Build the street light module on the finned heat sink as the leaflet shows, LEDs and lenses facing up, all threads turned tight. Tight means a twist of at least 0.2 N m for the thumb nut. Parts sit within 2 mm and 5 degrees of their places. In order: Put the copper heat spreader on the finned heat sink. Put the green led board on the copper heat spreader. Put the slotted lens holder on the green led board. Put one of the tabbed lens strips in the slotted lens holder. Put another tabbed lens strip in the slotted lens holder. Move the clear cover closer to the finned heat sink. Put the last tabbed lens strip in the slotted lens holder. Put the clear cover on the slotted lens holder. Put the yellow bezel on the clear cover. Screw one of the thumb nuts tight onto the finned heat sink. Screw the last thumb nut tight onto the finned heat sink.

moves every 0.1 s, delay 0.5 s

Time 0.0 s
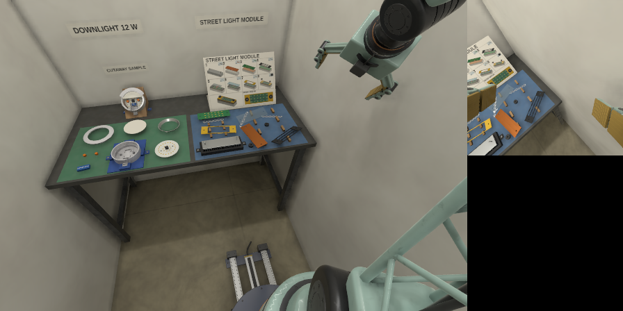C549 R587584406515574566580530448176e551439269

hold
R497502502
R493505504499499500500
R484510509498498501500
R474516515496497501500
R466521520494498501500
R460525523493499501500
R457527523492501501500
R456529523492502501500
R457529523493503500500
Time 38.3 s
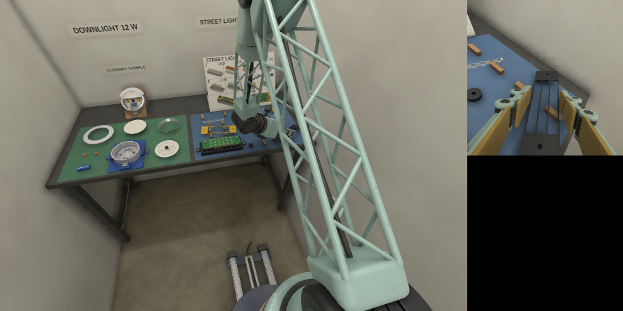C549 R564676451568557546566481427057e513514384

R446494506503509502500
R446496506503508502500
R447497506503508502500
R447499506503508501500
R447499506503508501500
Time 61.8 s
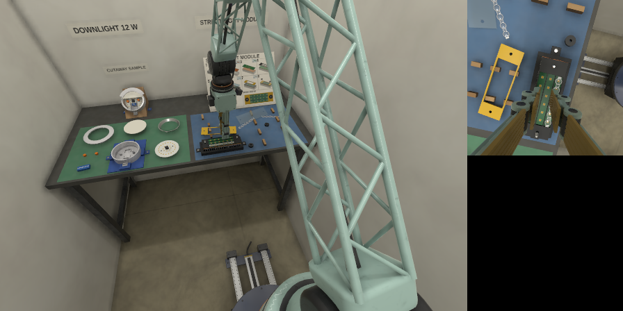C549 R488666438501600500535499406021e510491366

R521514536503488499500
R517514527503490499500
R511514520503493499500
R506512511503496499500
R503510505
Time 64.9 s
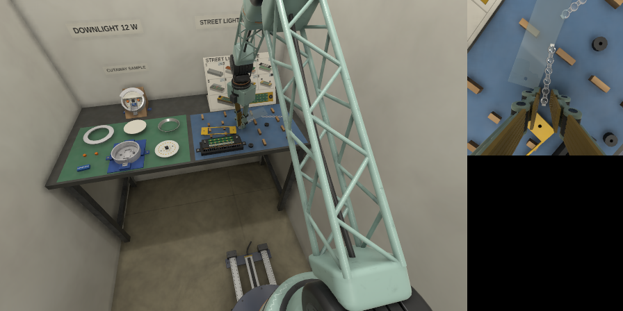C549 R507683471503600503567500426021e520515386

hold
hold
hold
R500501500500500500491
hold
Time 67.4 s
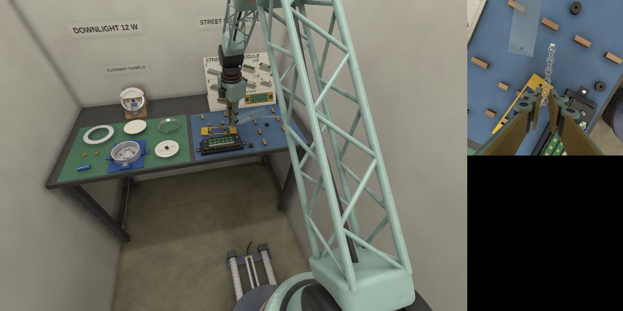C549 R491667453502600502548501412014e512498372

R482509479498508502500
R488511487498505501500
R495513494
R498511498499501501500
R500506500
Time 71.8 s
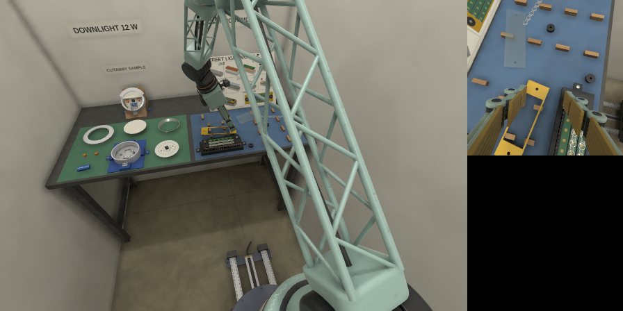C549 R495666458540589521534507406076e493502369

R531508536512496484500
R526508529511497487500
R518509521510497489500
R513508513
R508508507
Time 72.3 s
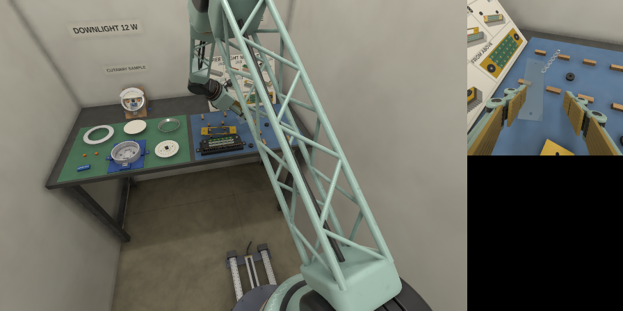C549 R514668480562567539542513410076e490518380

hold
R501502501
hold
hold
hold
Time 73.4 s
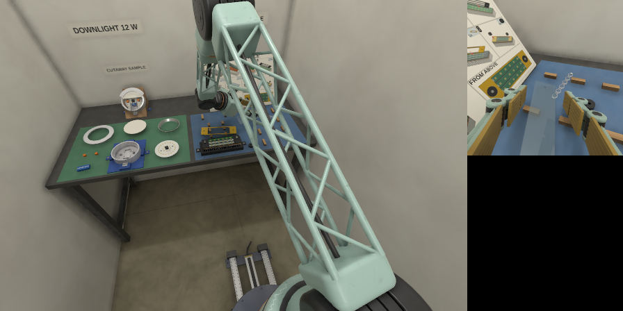C549 R524672491570552549548517414076e490531387

R507512504501500500500
R503508503
R501505502
R500503500
hold
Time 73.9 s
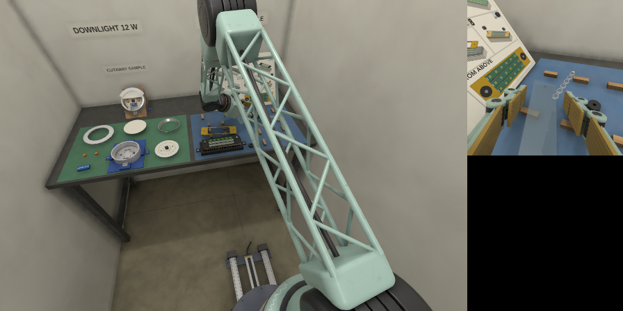C549 R528679494570553548547517414076e493537391

R500502500500500500474
hold
hold
hold
hold
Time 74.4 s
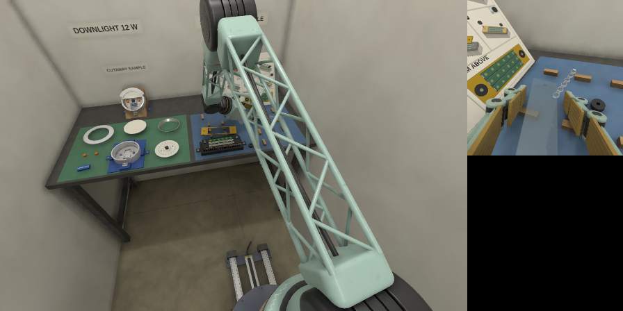C549 R529681495570552549547517414076e493539392

hold
hold
R500501500500500501490
hold
hold
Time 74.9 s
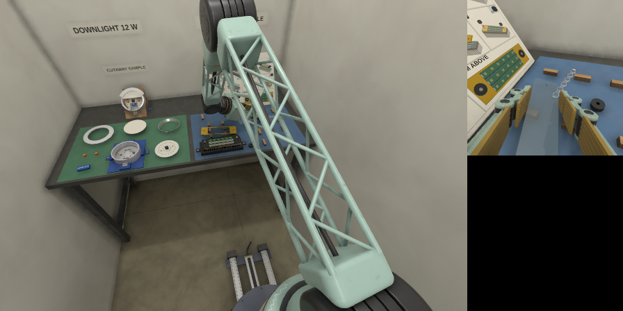C549 R529681495571552549547517414057e493540392

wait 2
R500495500
R500488500
R502480498
R504478494499501500500
R510480481497503499500
R517485468496504498500
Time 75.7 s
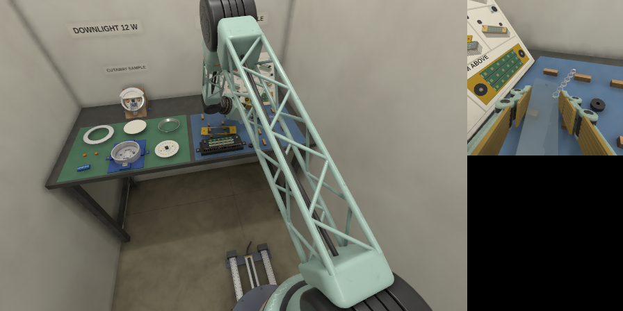C549 R529681495570552549547517414057e493539391

R523490458496505498500
R526494452495507498500
R527496450494508498500
R527498451494508498500
R527501451494508499500
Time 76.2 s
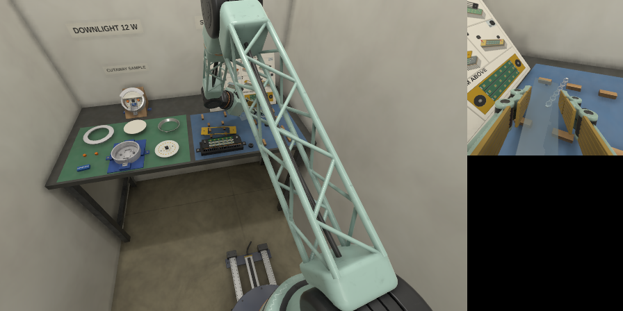C549 R533671487571553546546515412057e495528387

R527503452494507499500
R524505455494507498500
R521509461495507498500
R515514472496506498500
R510516483497504499500
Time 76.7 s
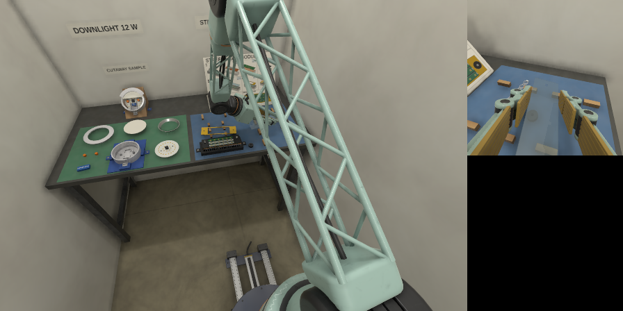C549 R547669462576554536538508408057e500517382

R504516492
R501512498
R500506500
hold
R500500500
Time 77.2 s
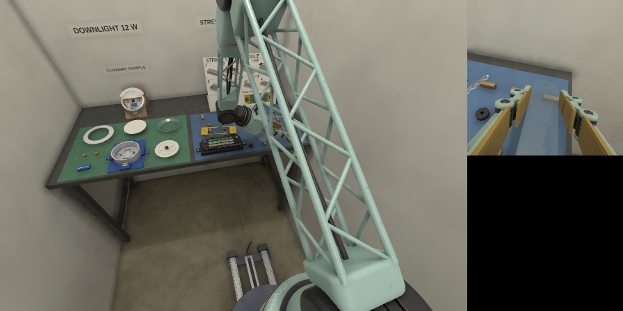C549 R557674444579555526531501405057e502517383

hold
hold
R500502500
R500504500
R500506500
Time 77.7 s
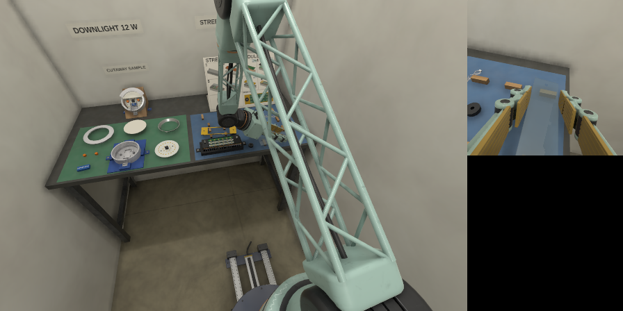C549 R557678444580555525530500405057e502520385

R500505500
R499503500
hold
R500501500
hold
R500500500500500500500
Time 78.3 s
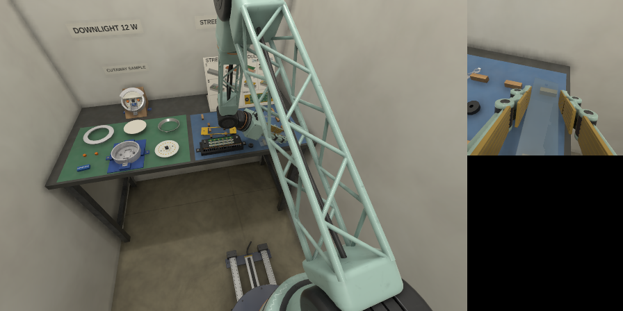C549 R557679444580555525530500405057e501522386

hold
hold
hold
R500500500500500500519
hold
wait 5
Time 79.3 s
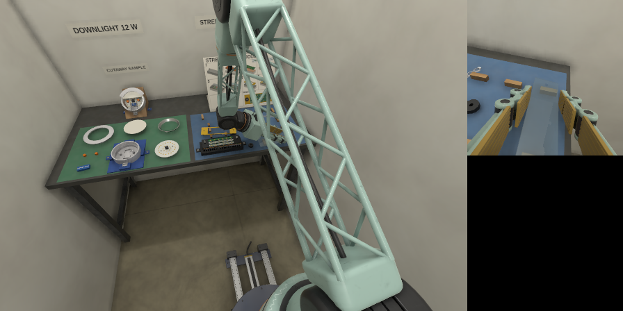C549 R557680444580554525530499405057e501522386

hold
R500495500500500501500
R500489501500500501460
R500484503500501503460
R499484508498502506460
R498485518496504512460
R496490530495506518472
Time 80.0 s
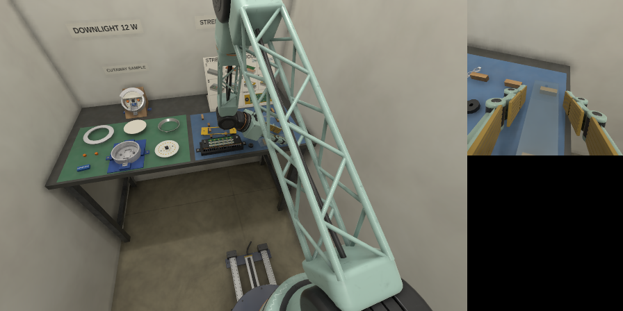C549 R557679443580555525530500405076e501521385

R495494539495508522500
R493496544495508524500
R492498546496507524500
R493500546498506524500
R494503546499506524500
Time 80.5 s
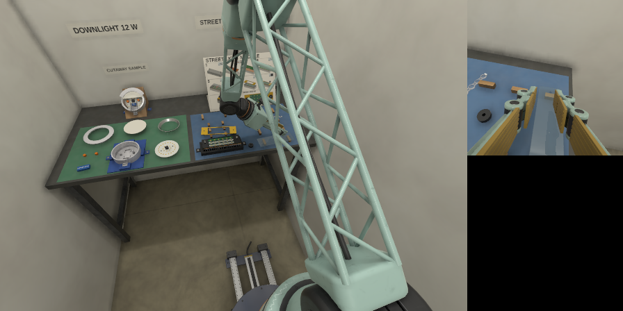C549 R556672451571568518525500403024e510511382

R494504547499506524500
R493508545500506524500
R494509541501506523500
R495510533502505520500
R496512525502504517500
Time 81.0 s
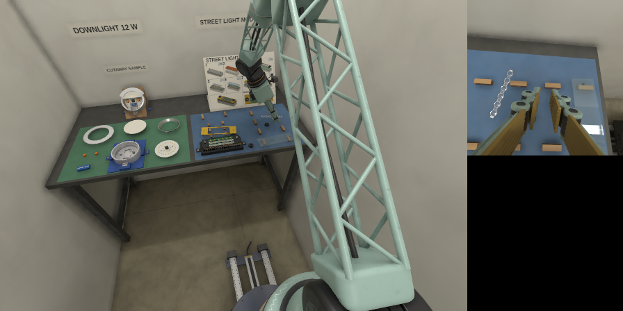C549 R552671474540591503510498401021e528513387

R497512515503503512500
R499512507
R500507502
hold
R500501499
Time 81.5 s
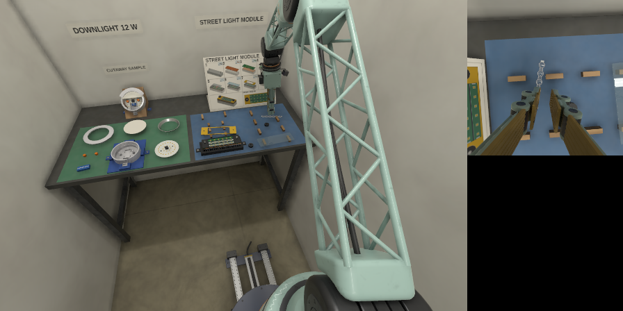C549 R548675493506600498500498400021e544527396

hold
hold
hold
hold
R499502500
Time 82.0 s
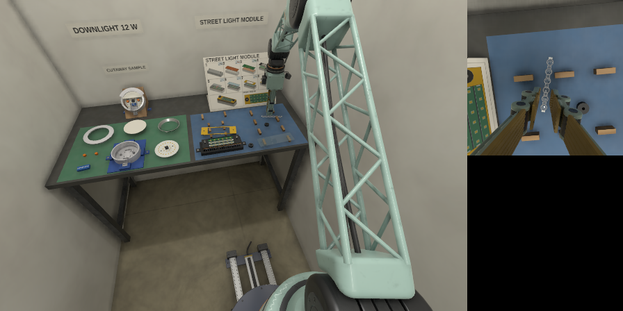C549 R548678495501600500499500400021e547529397

R499504500
R499505500500500501500
R499505500
R500506499
R499507500
R500506500
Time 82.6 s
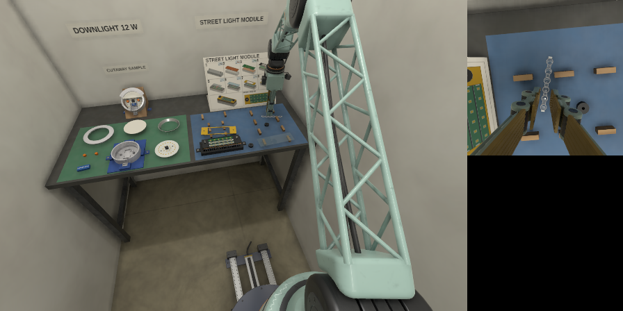C549 R548679495501600500499500400021e546529397

R500505500
R500505500
R500505500
R500503500
R500500500
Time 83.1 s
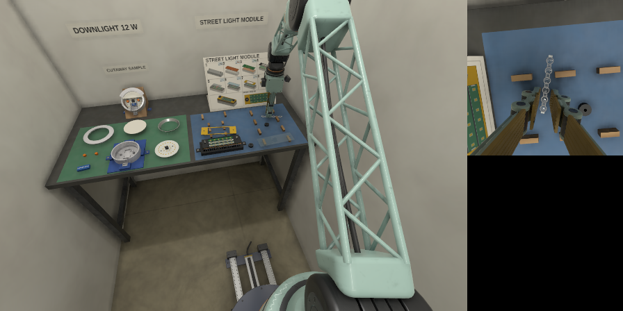C549 R548682495500600500499500400021e547531397

hold
hold
hold
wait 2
R500500500500500500491
hold
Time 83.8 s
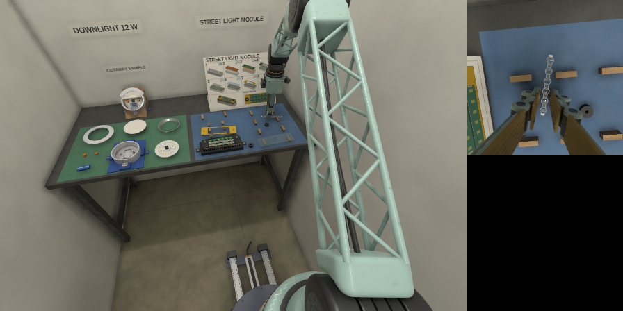C549 R548683495500600500499500400021e547532398

R500501500
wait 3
R500501500500499500496
hold
hold
R500495500
R500488499
R498480498
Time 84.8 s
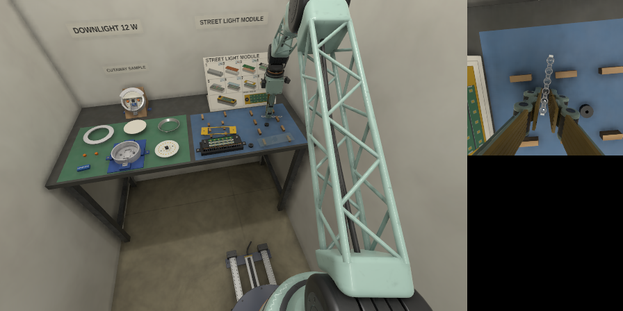C549 R548683495500600500499500400015e547532398

R494479495
R483481486499498500500
R471484477499497500500
R463487470499496500500
R460488467499496500500
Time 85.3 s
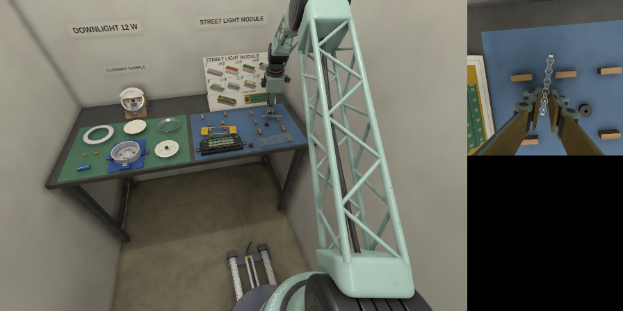C549 R548680495500600501500501400014e547528396

R458490465498496500500
R457491465498497500500
R458493465498497500500
R458493465498496501500
R457494465498496501500
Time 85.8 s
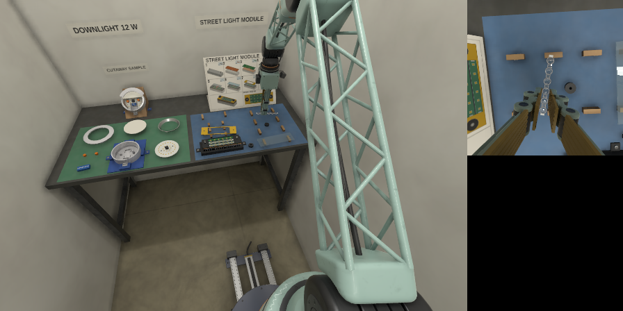C549 R535671484500600502504502400014e537514388

R457495465498497501500
R457496465498497500500
R458497465498497501500
R457498465499496501500
R458499466499496501500
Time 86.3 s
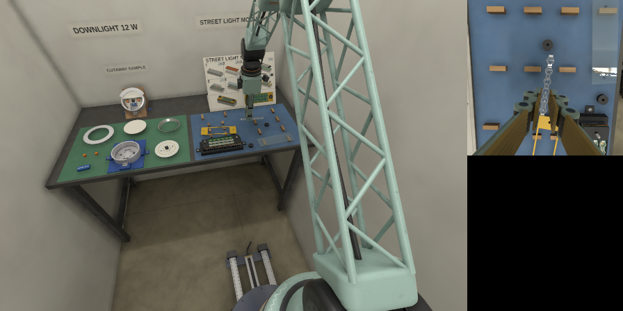C549 R512667465501600502511501401014e523501377

R461501468498497501500
R466503473498497501500
R475507479
R483512487499498501500
R492513494
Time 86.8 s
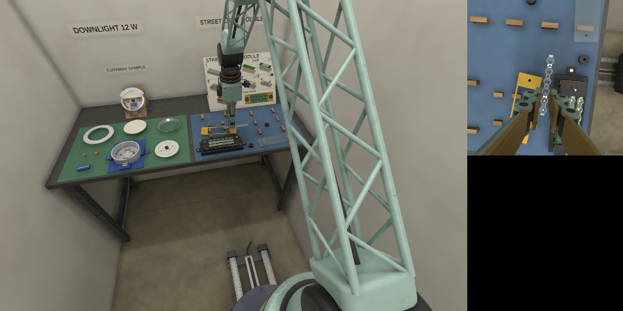C549 R489665446501600502517501401014e509493368

R498511498
hold
hold
R500500500
hold
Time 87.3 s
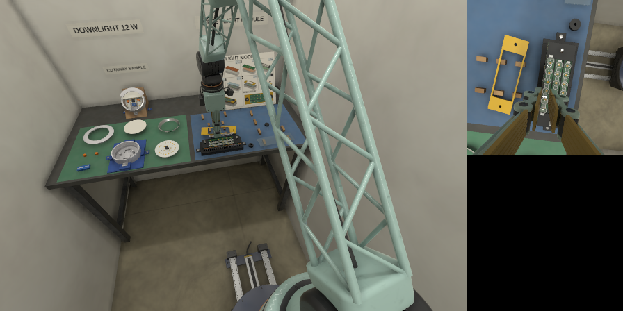C549 R475669435501600500522500402014e501493365

hold
hold
hold
hold
R499501500
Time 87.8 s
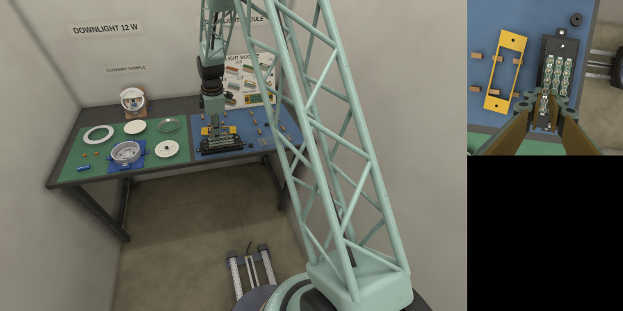C549 R475671435500600500522500402014e501494366

R499503500
R500504500
R500504500
R500504500
R500503500
R500500500
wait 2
